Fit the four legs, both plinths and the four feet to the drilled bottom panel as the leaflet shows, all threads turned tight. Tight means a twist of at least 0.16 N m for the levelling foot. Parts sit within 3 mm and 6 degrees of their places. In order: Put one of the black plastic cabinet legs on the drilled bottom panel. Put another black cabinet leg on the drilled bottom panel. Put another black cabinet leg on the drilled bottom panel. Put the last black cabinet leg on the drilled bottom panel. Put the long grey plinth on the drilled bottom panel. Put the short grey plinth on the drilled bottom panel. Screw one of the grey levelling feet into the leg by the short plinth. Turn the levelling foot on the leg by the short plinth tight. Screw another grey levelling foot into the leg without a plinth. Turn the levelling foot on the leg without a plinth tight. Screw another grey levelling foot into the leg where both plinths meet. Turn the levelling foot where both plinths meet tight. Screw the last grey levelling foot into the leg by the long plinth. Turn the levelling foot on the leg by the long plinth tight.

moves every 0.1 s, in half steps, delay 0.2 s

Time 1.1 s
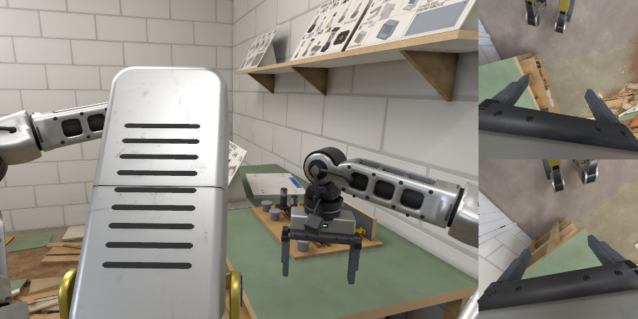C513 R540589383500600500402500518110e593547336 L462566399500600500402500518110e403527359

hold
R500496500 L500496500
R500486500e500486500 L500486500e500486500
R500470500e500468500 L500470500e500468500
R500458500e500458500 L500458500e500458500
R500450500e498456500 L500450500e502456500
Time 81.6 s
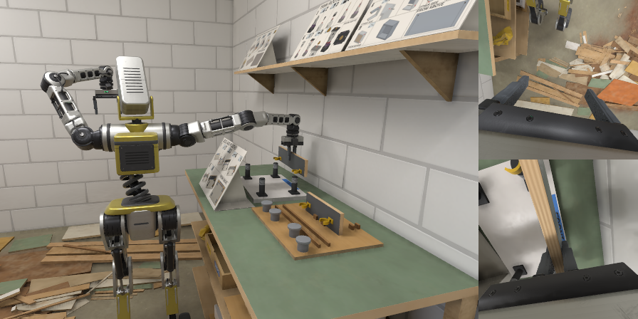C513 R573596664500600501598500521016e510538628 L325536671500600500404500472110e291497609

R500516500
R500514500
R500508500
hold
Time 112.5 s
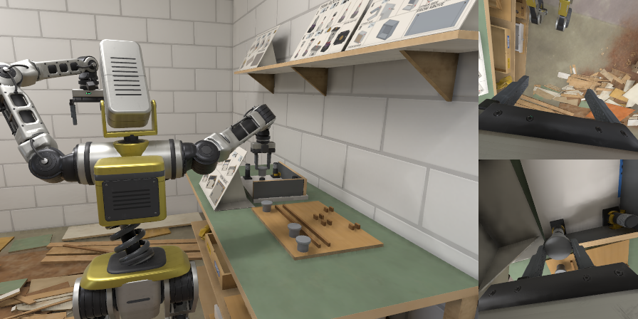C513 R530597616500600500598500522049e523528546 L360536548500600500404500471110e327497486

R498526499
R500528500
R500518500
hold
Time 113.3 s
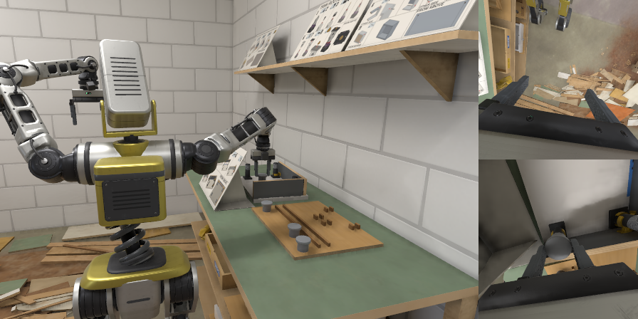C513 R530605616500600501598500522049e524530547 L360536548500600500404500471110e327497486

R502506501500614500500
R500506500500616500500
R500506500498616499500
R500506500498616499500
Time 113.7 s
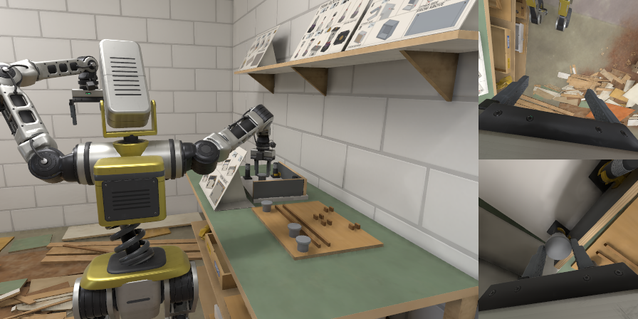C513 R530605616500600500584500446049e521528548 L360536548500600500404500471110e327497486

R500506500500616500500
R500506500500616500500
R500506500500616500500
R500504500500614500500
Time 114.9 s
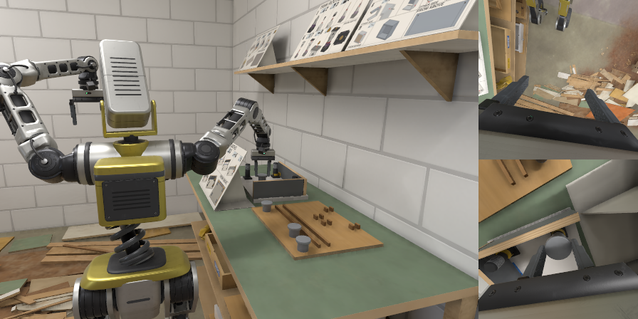C513 R530605616500600499400500502049e507521554 L360536548500600500404500471110e327497486

hold
R499504502500500500510
hold
hold
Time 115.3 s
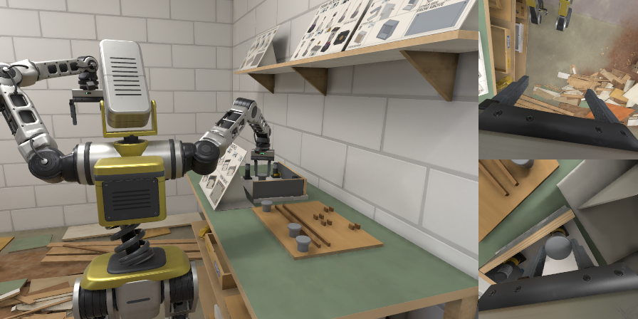C513 R530605616500600500401500513049e507521555 L360536548500600500404500471110e327497486

hold
R500498500500476500500
R500498500500434500500
R500500500500406500500
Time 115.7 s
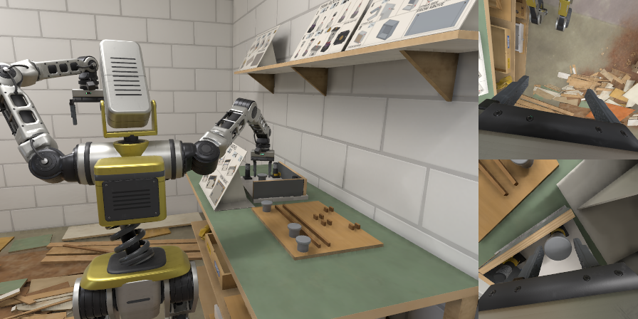C513 R530606616500600500401500513059e507521555 L360536548500600500404500471110e327497486

R500500500500396500500
R500500500500394500500
R500500500500394500500
R502500501500396500500
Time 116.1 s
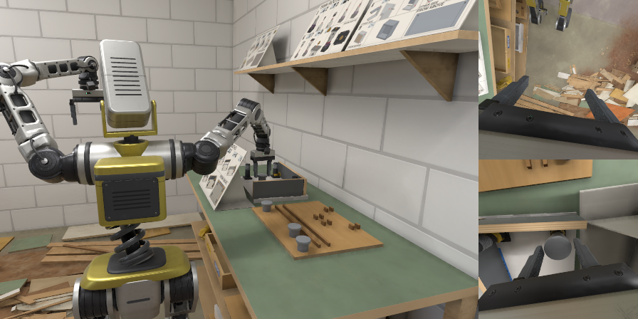C513 R530606616500600500412500452059e511522553 L361536548500600500404500471110e327497486

R502498501500396500500
R500498500500394500500
R500500500500394500500
R500500500500396500500
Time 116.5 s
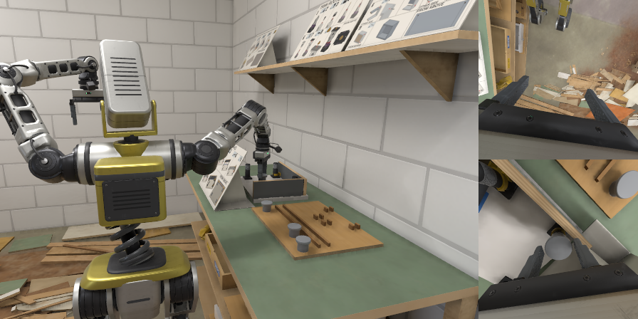C513 R530605616500600500474500403059e515524551 L361536548500600500404500471110e327497486

R500500500500396500500
R500500500500394500500
R500500500500394500500
R500500500500396500500
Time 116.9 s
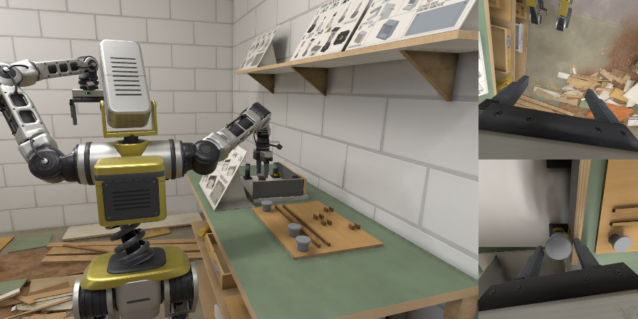C513 R530605616500600500552500415059e519527549 L360536548500600500404500471110e327497486

R500500500500396500500
R500500500500394500500
R500500500500394500500
R500500500500394500500
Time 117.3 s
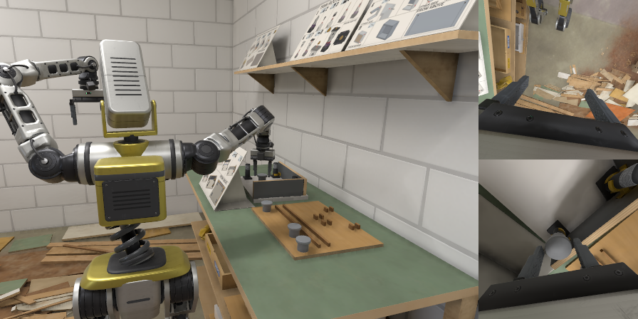C513 R530605616500600500599500488059e523530547 L360536548500600500404500471110e327497486

R500500500500394500500
R500500500500420500495
R500500500500462500500
R500500500500490500495
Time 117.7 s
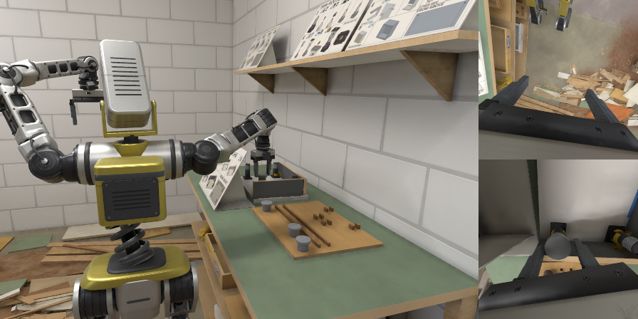C513 R530605616500600500583500556059e525532546 L360536548500600500404500471110e327497486

hold
R500500500500502500495
hold
R500500500500524500495
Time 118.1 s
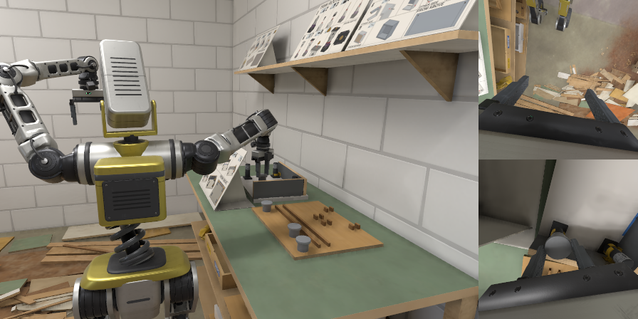C513 R530605616500600501572500569049e525532546 L360536548500600500404500471110e327497486

R500500500499566502500e498498504
R500500500500596500500
R498500499500606500500
R498500499500606500500
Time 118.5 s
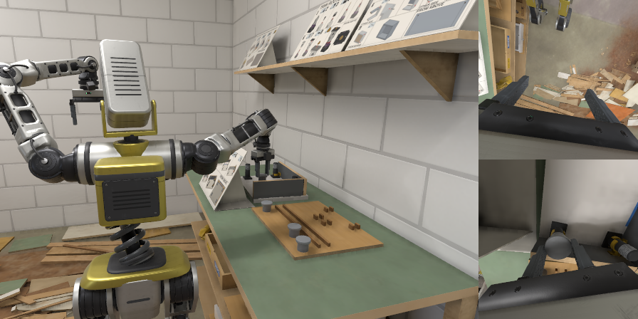C513 R530605616500600500586500550049e525532546 L361536548500600500404500471110e327497486

R500500500499604502500
R500500500499604502500
R497500501500606500500
R497502501500606500500
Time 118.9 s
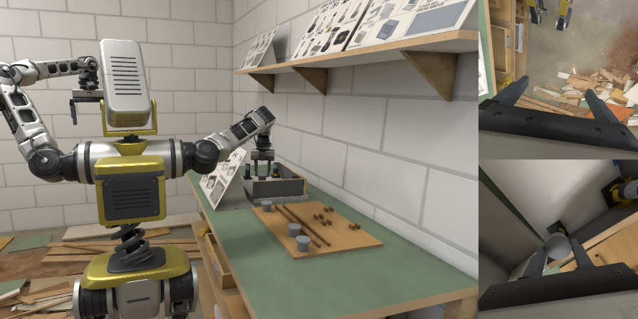C513 R530605616500600500596500473049e523529547 L361536548500600500404500471110e327496486

R499502502502606501500
R499502502502606501500
R499502502502606501500e489492503
R499502502502606501500
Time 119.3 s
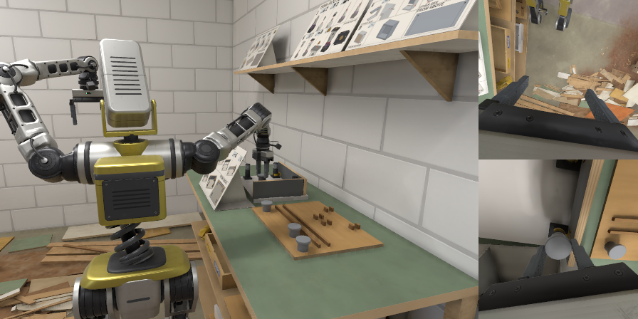C513 R530605616501600500547500412049e519526549 L360536548500600500404500471110e327496486

R499502502502606501500
R499502502502604501500
R499502502502604501500
R499502502502606501500
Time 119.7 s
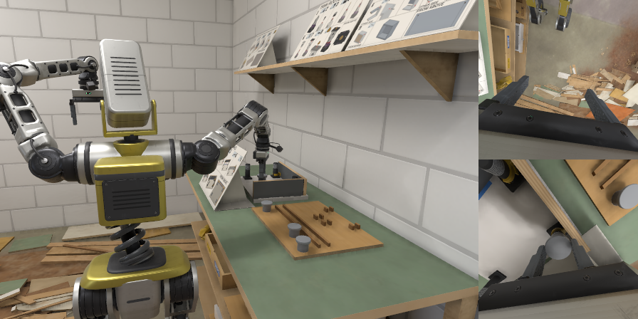C513 R530605616500600499459500409049e514524551 L360536548500600500404500471110e327497486

R499502502500606500500
R502502501500604500500
R500502500500604500500
R500502500500582500500
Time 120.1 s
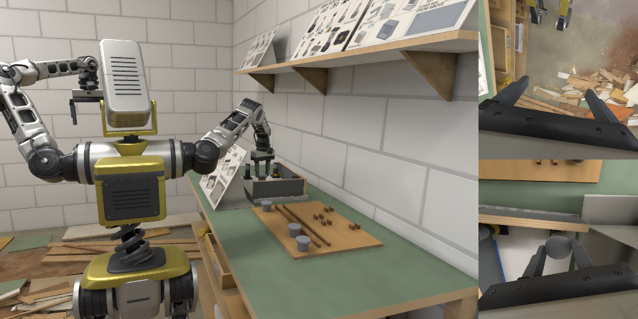C513 R530605616500600500410500457049e511522553 L361536548500600500404500471110e327497486

R500502500500540500500
hold
hold
R500502500500498500510
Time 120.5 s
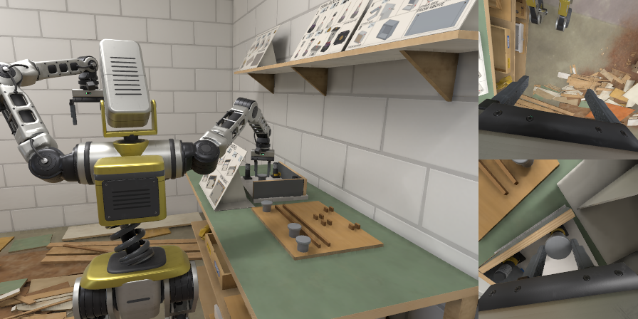C513 R530605616500600500401500514049e507521555 L360536548500600500404500471110e327497486

hold
hold
hold
R500500500500494500500
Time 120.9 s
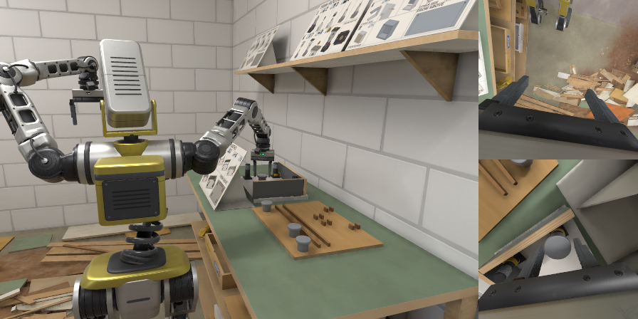C513 R530606616500600500401500513059e507521555 L360536548500600500404500471110e327497486

R500500500500456500500
R500500500500416500500
R500498500500398500500
R500498500500394500500
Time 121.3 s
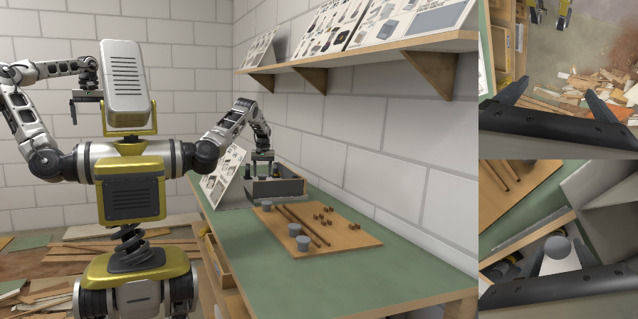C513 R530606616500600500400500498059e508521554 L360536548500600500404500471110e327497486

R500500500500394500500
R500500500500396500500
R502500501500396500500
R500500500500394500500
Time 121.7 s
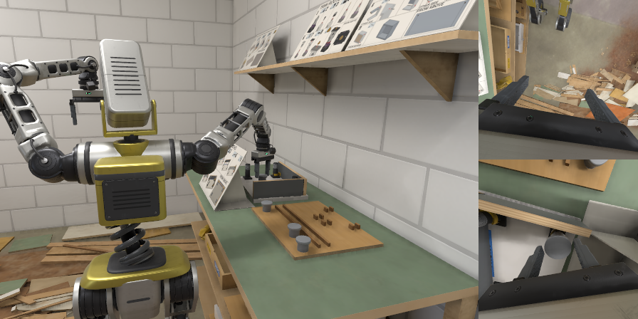C513 R530606616500600500439500421059e514524551 L360536548500600500404500471110e327497486

R500500500500394500500
R500500500500396500500
R500500500500396500500
R500502500500394500500
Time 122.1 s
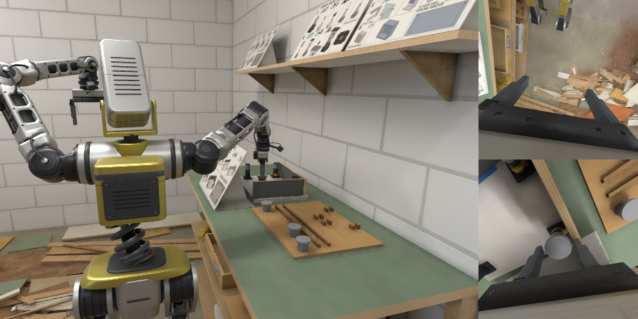C513 R530606616500600500505500400059e517525550 L360536548500600500404500471110e327497486

R500500500500394500500
R500500500500394500500
R500500500500396500500
R500500500500396500500
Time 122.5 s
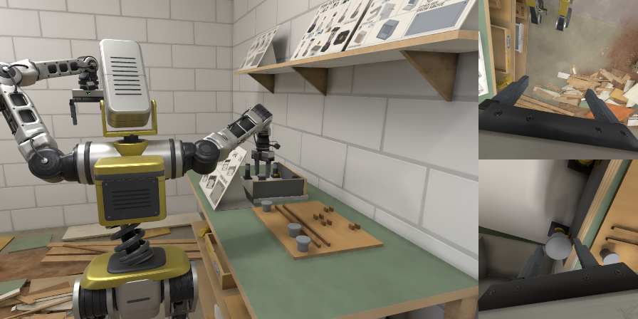C513 R530606616500600499575500434059e521528549 L360536548500600500404500471110e327497486

R500500500500394500500
R500500500500394500500
R500500500500394500500
R500500500500402500495
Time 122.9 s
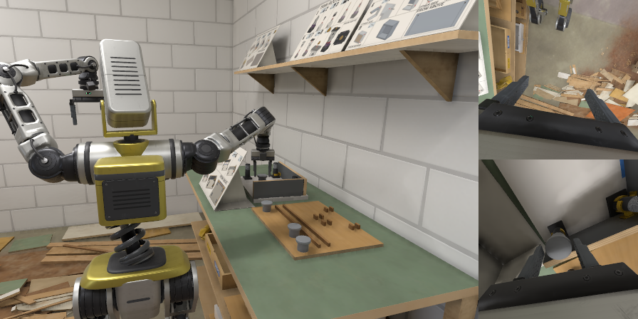C513 R530606616501600500598500519059e524531547 L360536548500600500404500471110e327497486

R500500500500440500500
R500500500500480500495
hold
R500500500499500502495
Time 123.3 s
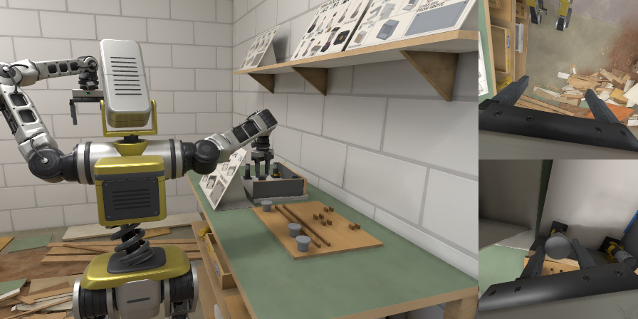C513 R530605616501600500572499569049e525532547 L361536548500600500404500471110e327497486

hold
R500502500500508500495
R500502500500546500500e500502500
R500502500500586500500
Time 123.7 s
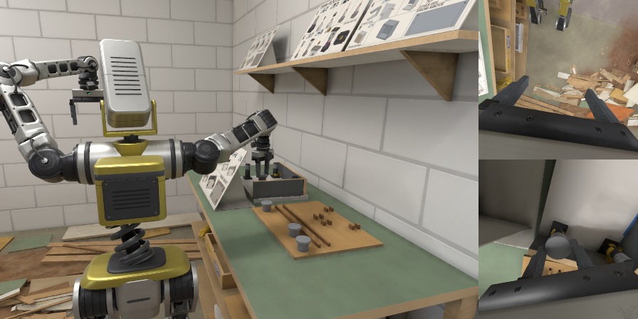C513 R530605616500600500572500569049e525532547 L361536548500600500404500471110e327497486

R500502500500602500500
R498502499500604500500
R500502500500606500500
R500502500500606500500
